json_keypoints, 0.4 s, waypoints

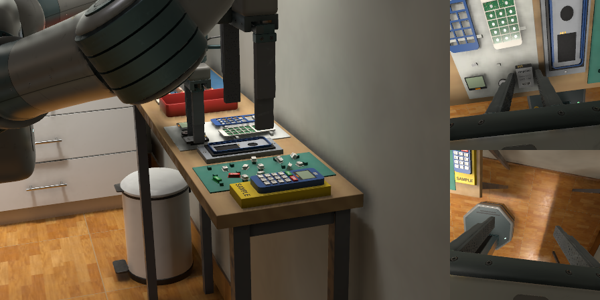R 417 -362 255, 0 0 -100, 0 -100 0, 128. L 491 222 23, 0 -1 -100, -2 -100 1, 44. Camera 92 -1325 555, 27 90 -34, 95 -30 -3
{"right": {"points": [417.0, -362.6, 374.6, 416.8, -288.4, 254.7, 416.8, -436.4, 254.5]}, "left": {"points": [491.0, 222.8, 143.0, 490.5, 190.0, 23.1, 491.7, 254.4, 22.8]}}

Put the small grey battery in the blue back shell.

{"right": {"points": [417.0, -362.7, 374.6, 417.0, -288.4, 254.7, 416.6, -436.4, 254.4]}, "left": {"points": [490.8, 223.0, 143.7, 490.4, 197.1, 23.9, 491.3, 247.5, 23.6]}}
